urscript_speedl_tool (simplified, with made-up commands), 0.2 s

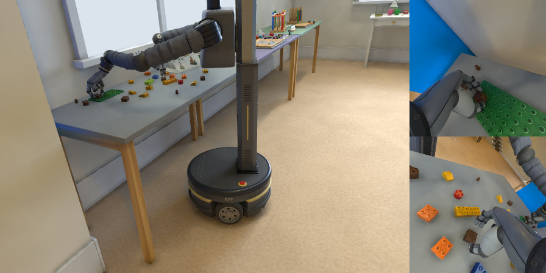R -293 456 1876, 0 100 0, 9 0 -100, 46, tips 15 16 124, 24 77 125, 6 77 125, -10 40 66, -21 39 60. L -626 479 1566, -3 100 0, 84 2 54, 23, tips 14 -27 124, 23 -65 125, 5 -66 125, -10 -43 56, -22 -42 51. Base. Camera 1266, -3 44 90, 100 6 0

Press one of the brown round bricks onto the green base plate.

right: speedl(in_tool([0.000, 0.000, 0.000, 0.00, 0.00, 0.00]), a=5)
right: rq_move(132)
right: set_thumb([0.000, 0.000, 0.000])
right: set_index([0.000, 0.000, 0.000])
right: set_middle([0.000, 0.000, 0.000])
right: set_ring([0.000, 0.000, 0.000])
right: set_little([0.000, 0.000, 0.000])
left: speedl(in_tool([0.000, 0.000, 0.000, 0.00, -0.02, 0.00]), a=5)
left: rq_move(233)
left: set_thumb([0.000, 0.000, 0.000])
left: set_index([0.000, 0.000, 0.000])
left: set_middle([0.000, 0.000, 0.000])
left: set_ring([0.000, 0.000, 0.000])
left: set_little([0.000, 0.000, 0.000])
set_base([0.000, 0.000, 0.00])
